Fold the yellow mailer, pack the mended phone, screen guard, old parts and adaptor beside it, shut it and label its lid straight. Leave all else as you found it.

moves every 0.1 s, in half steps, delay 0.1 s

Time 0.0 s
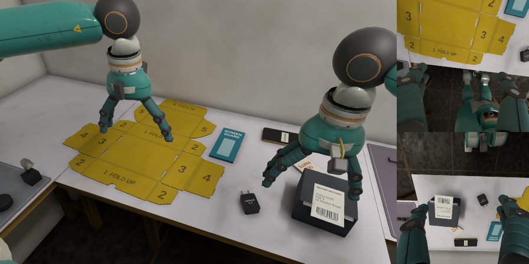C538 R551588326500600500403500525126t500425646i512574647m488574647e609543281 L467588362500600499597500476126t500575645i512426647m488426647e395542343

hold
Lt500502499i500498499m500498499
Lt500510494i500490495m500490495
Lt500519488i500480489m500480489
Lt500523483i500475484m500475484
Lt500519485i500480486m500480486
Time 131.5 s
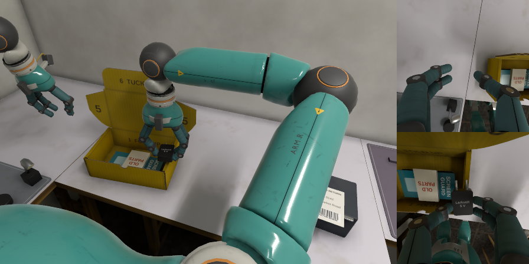C538 R475609369501600499599499488033t500475645i512524647m488525646e542550343 L405601398514596525597492478040t500529645i512472647m488472646e334550345

R417504521501512501500
R441502516501508501500
R464500510501504501500
R485500505
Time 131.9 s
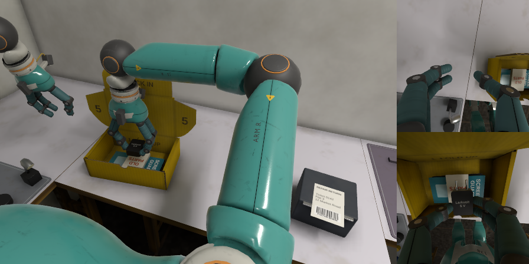C538 R460610373501600500598499480033t500475645i512524647m488525646e530550348 L405601398514596525597492478040t500529645i512472647m488472646e334550345

hold
hold
hold
hold
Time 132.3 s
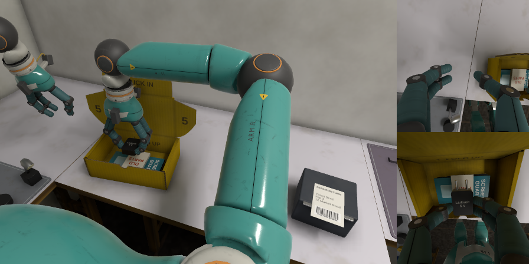C538 R458610374500600500598500480033t500475645i512524647m488525646e529550349 L405601398514596525597492478040t500529645i512472647m488472646e334550345

R500510500
R500520503
R500534503
R501542501
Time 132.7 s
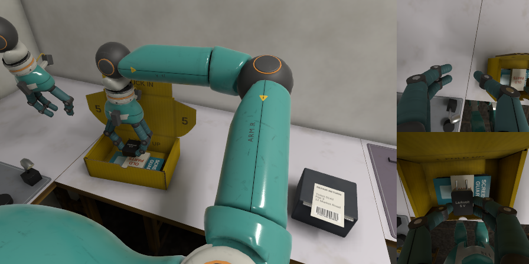C538 R458613374500600500598500480033t500475645i512524647m488525646e529552349 L405601398514596525597492478040t500529645i512472647m488472646e334550345

R501540499
R500532500
R500522500
R500514500
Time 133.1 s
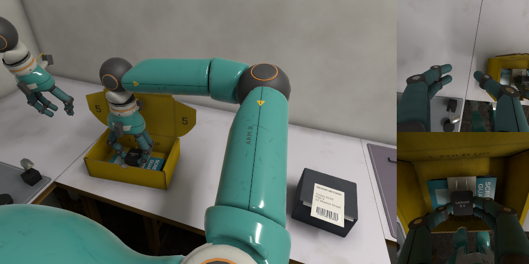C538 R458621374500600500598500480033t500475645i512524647m488525646e529556350 L405601398514596525597492478040t500529645i512472647m488472646e334550345

hold
hold
hold
Rt500505499i500496499m500497500
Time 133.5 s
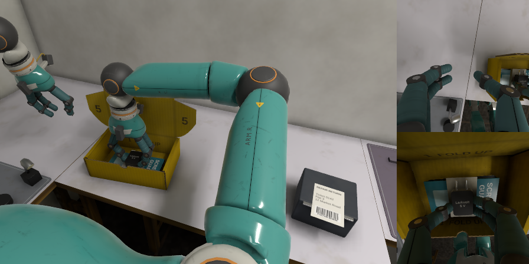C538 R458622374500600500598500480033t500475645i512524647m488525646e529557351 L405601398514596525597492478040t500529645i512472647m488472646e334550345

R500496500t500500499i500499500m500499500
R500486500t500498500i500502500m500501500
R500472500t500497500i500503500m500503500
R499450501t500497500i500504500m500504500e497470492
R500434500t500493500i500507500m500507500e494462489
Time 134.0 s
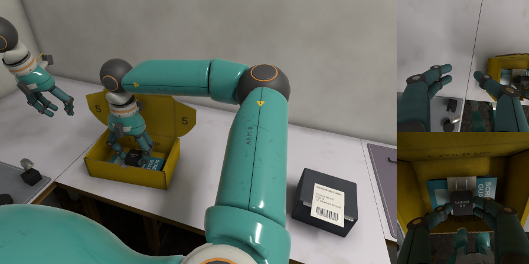C538 R458618374500600500598500480037t500472646i512527647m488527647e529553350 L405601398514596525597492478040t500529645i512472647m488472646e334550345

R500440500t500494500
R500458500
R500478500
hold
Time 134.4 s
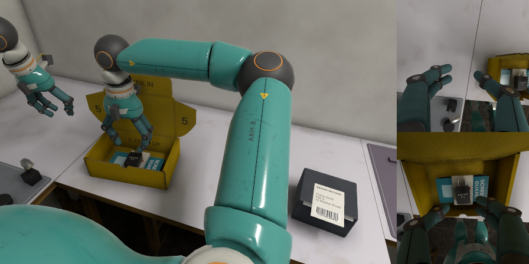C538 R458607374500600500598500480049t500466645i512532647m488532647e528549348 L405601398514596525597492478040t500529645i512472647m488472646e334551345

hold
R507496498500494500500t500504500i500495500m500496500 L504496496499506501500t500496500i500505500m500504500
R517488497500486500500t500512500i500488500m500488500 L511490491497516503500t500495500m500505500
R532476492499472501500t500505499i500496499m500496499 L521482484497530506500i500505500
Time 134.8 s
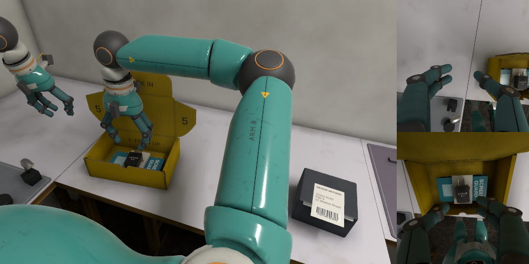C538 R459605374500600500599500483047t500467646i512531647m488532647e530548347 L406601398514596524596492475037t500527645i512474647m488473646e334550345

R546466488499460501500t500502500i500497500m500498500 L529476475497540509500t500496500i500504500m500505500
R555460485499452501500t500502500i500499500m500498500 L534472472496548507500t500496499i500504499
R556458484499448501500t500509498i500493499m500493499 L536470470495552509500t500498500i500502500m500502500
R557460485500448500500t500503500i500497500m500497500 L536468470495552509500t500495499i500504499m500503499
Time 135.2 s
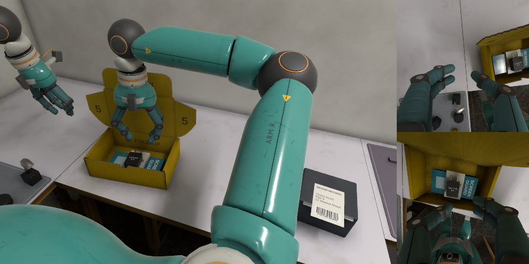C538 R469598371499600499599502514035t500473645i512526647m488526646e540547343 L412595392515597517584496446027t500522645i512479646m488479646e338548349

R557460485500448500500t500501500e544492473 L536468470495550509500t500501500i500499500m500499500e530478520
R556458487499448501500t500507499i500494499m500494499e541492473 L534470472496550510500t500501500i500499500m500500501e533476520
R553458490499448501500t500501500i500499500m500498500e536496476 L534470475496552510500t500502501i500499501m500499501e536480523
R548464501497448500500t500504499i500496499m500496499 L532472486495552509500e539484525
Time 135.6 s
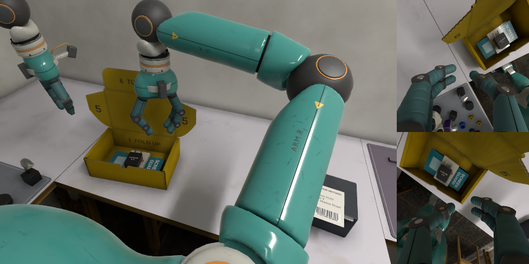C538 R481588368498600498586503551024t500480645i512521646m488521646e550546337 L420588386513599508557499418026t500522645i512479646m488479647e346543353

R542466514499448499500t500497501i500501501m500501501 L530474500493552510500e543484527
R534472531499448501500e504492493 L525478520495550509500
R527478544499448501500e493478493 L521480536495550509500
R520480557500448500500e479478502 L519482550495552509500
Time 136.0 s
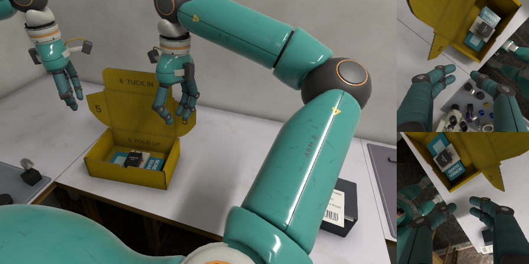C538 R489582371498600496563504577024t500479645i512520647m488521646e552546336 L425583386509600501527499404027t500522646i512479647m488479647e353541358

R514484565500450500500e469486512 L516486559496550510500
R509498561499458501500e469492515 L513498556496542507500
R505512548499468501500e475500515 L513512545495534506500
R500532530496480502500 L511532526495520506500
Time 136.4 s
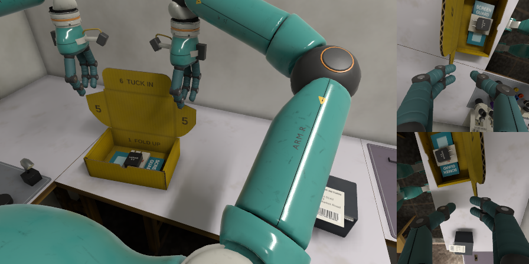C538 R493579384498600494532506594026t500478645i512521647m488521647e546542337 L429581398501600495491495401027t500522646i512479647m488479647e365541365

R495546514496490502500 L510546512494508503500
R493544507496498502500 L509544505
R494532503 L506532500497500500500
R496516502499500501500 L504516498
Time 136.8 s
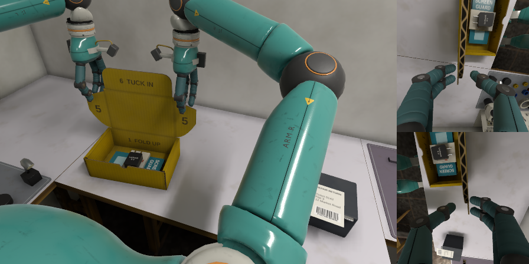C538 R492588388498600490523510597026t500478645i512521647m488521647e544547341 L431590401498600491481490402027t500522646i512479647m488479647e370545369

hold
R500500500500500500500 L500500500
hold
hold
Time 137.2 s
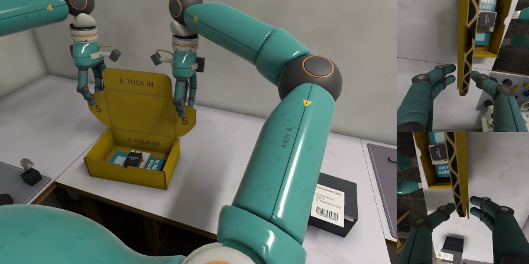C538 R492590388497599490523510597026t500478645i512521647m488521647e544548341 L431591401498599490482490402027t500522646i512479647m488479647e370546369

hold
Rt500504500i500494500m500495500 L501500501500496500500t500495500i500506500m500506500
L501500501500494500500
Rt500504500m500495500 Lt500495500i500506500m500506500
Rt500504500i500494500m500495500 Lt500495500i500506500m500506500
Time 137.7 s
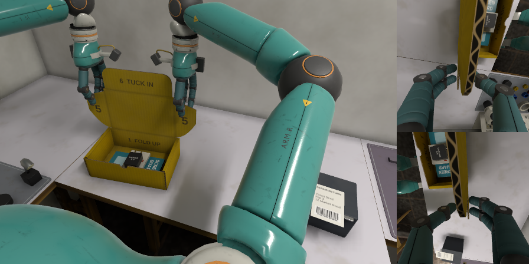C538 R492589388497599490523510597019t500481645i512517647m488518647e544548341 L432591401498599490484490402018t500518646i512483647m488483647e370546369

Rt500504501i500494500m500495500 Lt500495500i500506500m500506500
Rt500504501i500494500m500495500 Lt500495500i500506500m500506500
R500498500t500505500i500493499m500494500 Lt500495500i500507500m500506500
R500498500500502500500t500506500i500493500m500494500 L500498500500498500500t500495500i500507500m500506500
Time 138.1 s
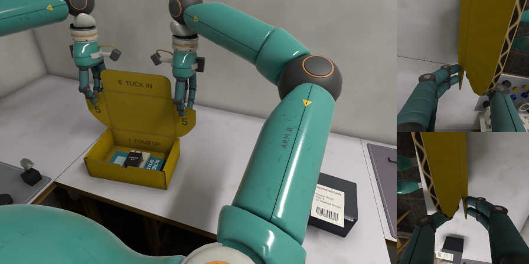C538 R492589388497599490523510597010t500485646i512511647m488513647e544547341 L432591401498599490484490402007t500513646i512490647m488489647e370546369

R500498500500508500500t500506500i500493500m500494500 L501498501500496500500t500495500i500506499m500506499
R503500503500516500500t500506500i500499500m500494500 L504498501500490500500t500499500i500502499m500503499
R506500505499528501500t500502499i500497499m500498499 L507500504499474499500t500492496i500506497m500506497
R510500507500540503500t500508496i500493497m500493497 L512500505500458497500t500486492i500511494m500511494
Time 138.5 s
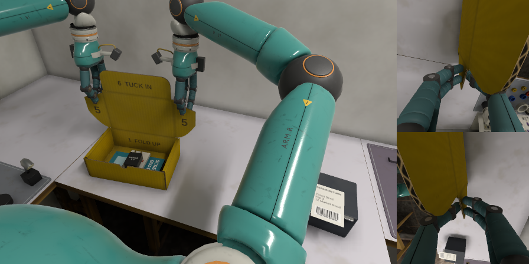C538 R492589389497599490532510594001t500490647i512507648m488508648e545547341 L432591402499599490491490401001t500511646i512493647m488492647e370545369

R512502508501546501500t500515492i500487494m500488494 L514500508500452497500t500481489i500515492m500516492
R510502510501548501500t500520489i500485492m500483491e510494493 L514498508500452497500t500482490i500514493
R508500512500548503500i500487493e507492493 L517500511500452497500t500483491
R506500514500548503500m500483492e505494494 L522500512499450499500m500517492
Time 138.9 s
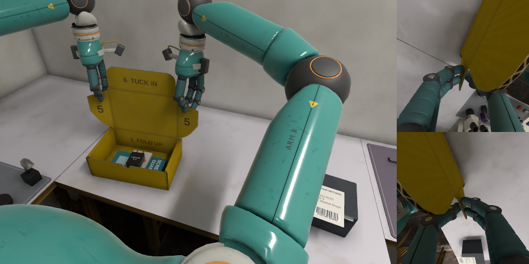C538 R495589391492599493562510578000t500491645i512504646m488508647e547546339 L435591404504599490525489404000t500508645i512495646m488492647e371545369

R506500514500548503500i500487494e505494494 L524500512499450499500
R506500517500550503500 L524498512500452497500
R506500517500550503500 L526500513501452496500e510490498
R505502518503550503500 L529500513501452496500e513488498
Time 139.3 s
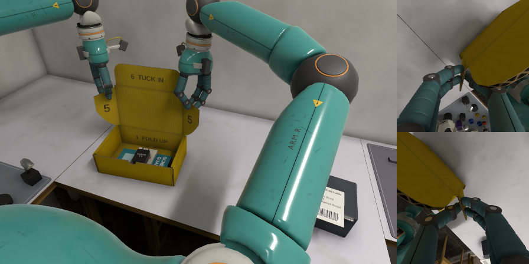C538 R497589394489599496586512550000t500492645i512504647m488508647e548545338 L439591407508599492559489420000t500508645i512495647m488493646e374544369

R506502520504550504500 L529500513501452496500
R506504520504548504500 L530500514501452493500i500515492m500515493
R506504522504548504500 L530502517504452493500
R505506521506550505500 L530502514504452493500
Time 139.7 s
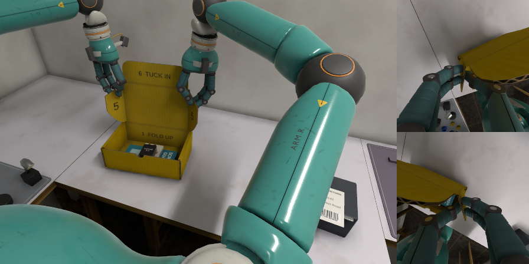C538 R499589397487599503598512517000t500491645i512505647m488508646e550545337 L444591410513599497583487446000t500508645i512493647m488493646e376542369

R505506515510548507500 L529504510507454490500
R505508510517546505500 L527506503514456488500i500517492m500513494
R501512501524540503500i500485492m500485494 L520510496521462487500
R500518492531530502500 L515516490528470488500e464484480
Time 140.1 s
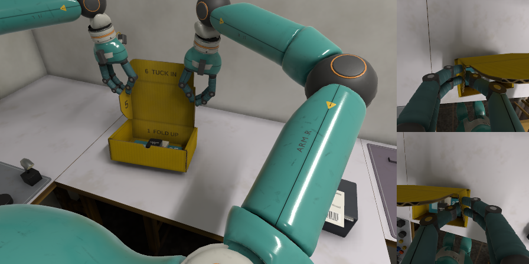C538 R500590400487598516597516483000t500491645i512505647m488507645e555544332 L450592412519598510596484476000t500508645i512493647m488494645e374541368

R499526480540518499500e544490453 L509524478536482487500e452484475
R499532472546508494500 L505530469545494487500e448492474
R496536466549500491500 L497536465549500488500m500512496e447500475
R493538463548494490500 L493540466549504491500
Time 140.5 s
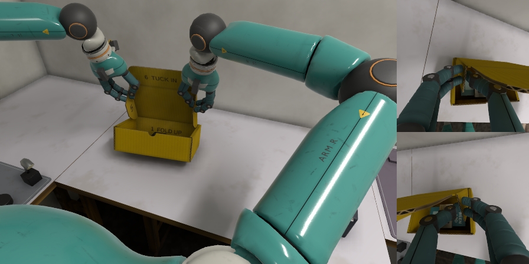C538 R499594396493588546595519477000t500491645i512504647m488507646e564542322 L451596407525588539596481482000t500509645i512494647m488494645e364539362

R493544463548492490500 L493546466549508491500
R493544466546492488500 L493550466548508493500
R492542471538494489500 L493548472539508496500i500515493m500514494
R494534480527496492500 L496540480528506496500
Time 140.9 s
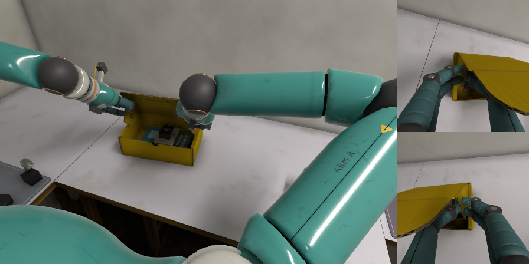C538 R498603389498568573598516488000t500491645i512504646m488507647e568548321 L449604400532568566594483471000t500509645i512495646m488493646e359543363

R495520490514496497500 L500528489515504498500
R497506497504498498500
hold
hold
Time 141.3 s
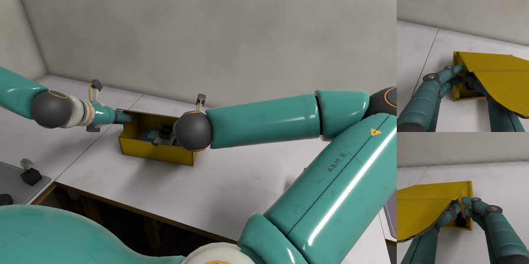C538 R498606387498560580598515491000t500491645i512505646m488507647e568550322 L449607398534560572593485468000t500509645i512495646m488493646e359546364

Lt500486493i500511495m500511495
L501508499t500495498i500504499m500504499
L501508499497500500500t500501500i500499500m500499500
Lt500502500i500498500m500498500
Lt500503500i500497500m500497500
Lt500504500i500496500m500496500
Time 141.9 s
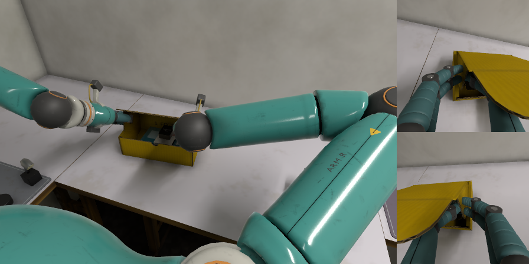C538 R498606387498560580598515491000t500491645i512505646m488507647e568550322 L449607398534560572594484468001t500510645i512493646m488491647e359546364

L500502497499500501500t500512500i500485500m500487499
L498500490497498500500t500520500i500479499m500480498
L494498478493492499500t500526500i500475500m500474499e506486497
Ri500486494 L492498468489490498500t500528500i500472500m500472500e510484495
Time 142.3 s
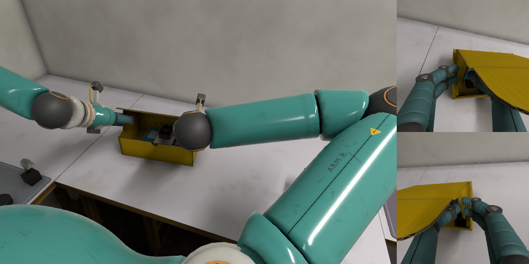C538 R498606387498560580598515491000t500491645i512505646m488507647e568550322 L449608396533562571594484470030t500525645i512478646m488477646e360545364

L493500472491492497500t500529500i500471501m500471501e506488497
L494500483493494499500t500522500i500475500m500477500
L498502485493496499500e507484496
L509504481494500497500e532440480
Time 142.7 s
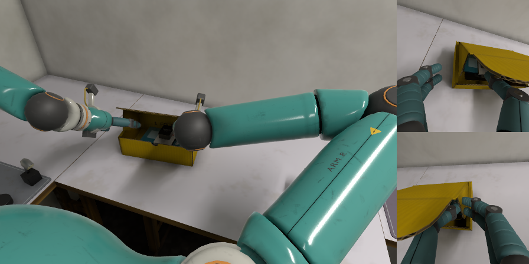C538 R498606387498561580599515491000t500491645i512505646m488507647e568550322 L447608391530566569595481477093t500556646i512446647m488446647e361542363

L505504483496500499500e552394456
L479496497496494502500i500499500m500499500e533392435
L447492508490494505500e470454444
L431494510485498505500e412516462
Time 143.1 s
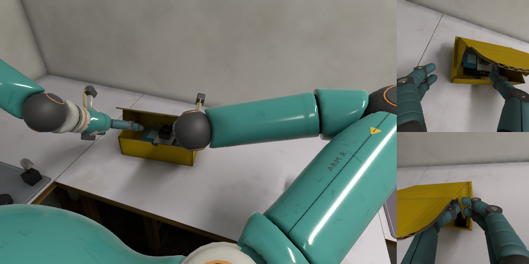C538 R498606387498561580599515491000t500491645i512504646m488507647e568550322 L445608389529569567596480479100t500559646i512442647m488442646e364525352

L428496513482502505500e394548467
L431488515478504506500e400556464
L445466518469506507500e422548466
L464446515463508507500e455528478
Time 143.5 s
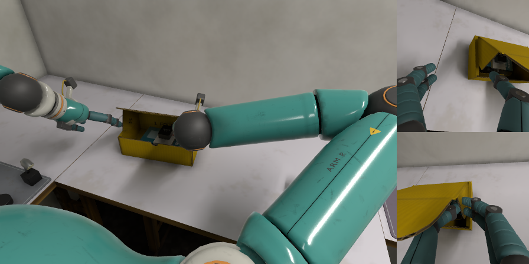C538 R498606387498561580599514491000t500491645i512505646m488507647e568550322 L430605391527579555596480481100t500559646i512442647m488442646e343535345

L489432509469508510500e497502497
L516428504478506515500e530484520
L538440497485504516500e557476536
L556458492491502516500e569474543
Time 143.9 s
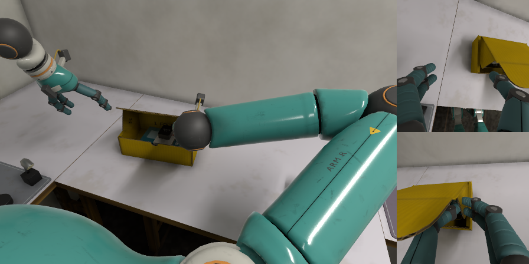C538 R498606387498561580599514491000t500491645i512504646m488507647e568550322 L429591393522590537597485480100t500559646i512442647m488442646e347534348

L572476487496502516500e582478549
L580492484498502514500e590486551
L576500483498500514500e588498549
L564504481499500513500e578508542
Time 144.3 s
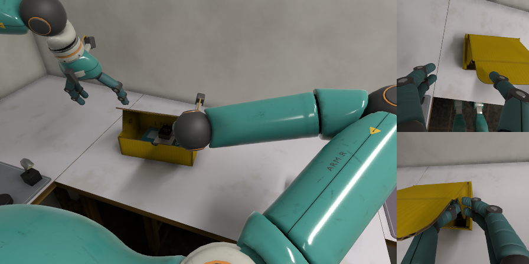C538 R498606387498561580599514491000t500491645i512504646m488507647e568550322 L444586390512594533598495479100t500559646i512442647m488442646e366530359

Ri500487495 L540512483e548516531
L518520484500502503500e519520521
L502520486e503514511
L500516489
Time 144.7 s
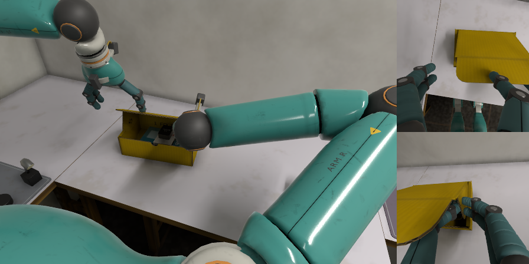C538 R498606387498561579599514491000t500491645i512505646m488507647e568550322 L452589386507594533598500479100t500559646i512442647m488442646e373534363

L498510493
hold
L499506499499500501500
Rm500484492
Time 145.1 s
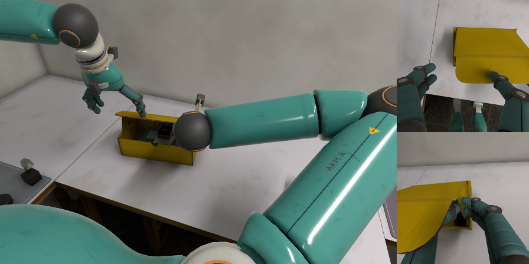C538 R498606387498560580599514491000t500491645i512504646m488507647e568550322 L451590385508594533598499479100t500559646i512442647m488442646e372534363

Rt500523487i500485493m500482490
Rt500525485i500483492m500480489e507516501 Lt500501500
Rt500526484m500479488e512538505
Ri500483491e513548507
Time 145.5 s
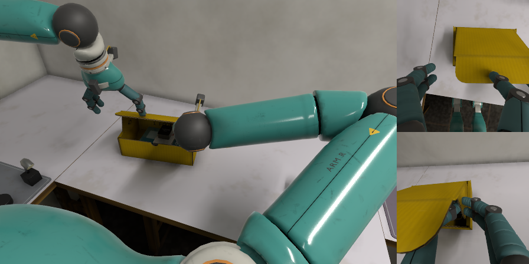C538 R498606387498560580599514491000t500491645i512504646m488507647e569551322 L451590385508594533598499480100t500559646i512442647m488442646e372534363

Re514548505
Re512546505
Re506552508
R500498500500500500500e506554508
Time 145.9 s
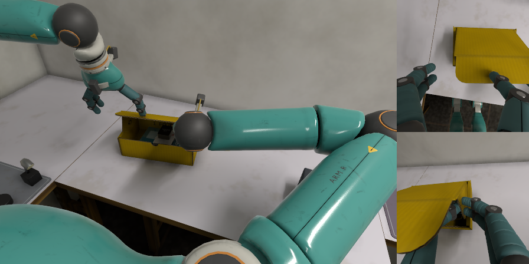C538 R498606387498561580599514491000t500491645i512504646m488507646e572565324 L451590385508594533598499480100t500559645i512442647m488442646e372534363

Re502552507
Re502554507
Re499556507
Re495562509
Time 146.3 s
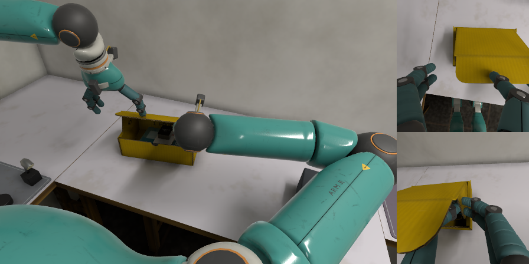C538 R498606387498560580599514491000t500491645i512504646m488507646e572578326 L451590385508594533598499480101t500559645i512442647m488442646e372534363

R499498501t500525486i500484493m500480490e492562509
R500498500t500512494i500492497m500490496e492542506
R499498499t500499500i500500501m500501500e497508503
Rt500498500i500501500m500501500e499492501
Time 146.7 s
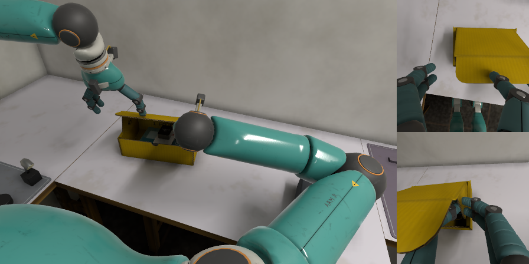C538 R498607387498561580599514491000t500491645i512504646m488507647e571586327 L452590385508594533598499480101t500560645i512442647m488442646e372534363

R499498499499500501500t500497500i500503500m500503500
Rt500497499i500504499m500503499
Rt500492499i500511499m500509499
R498498496497502500500t500481500i500519500m500517500
